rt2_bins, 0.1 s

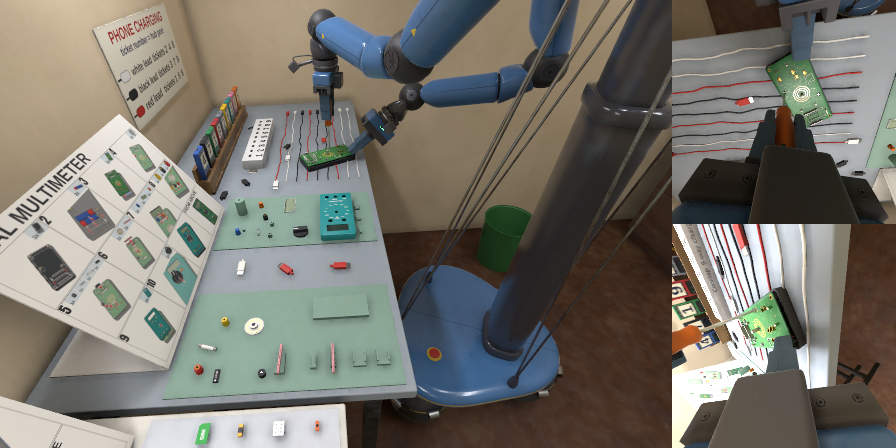R 450 -113 31, 68 33 -65, -58 -30 -76, 0. L 529 -116 131, 1 0 -100, -12 99 0, 23. Base. Camera 153 751 509, 30 -70 -65, -93 -36 -4

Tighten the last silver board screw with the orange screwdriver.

0 128 128 128 128 128 128 254 128 128 132 128 128 128 255 128 128 128
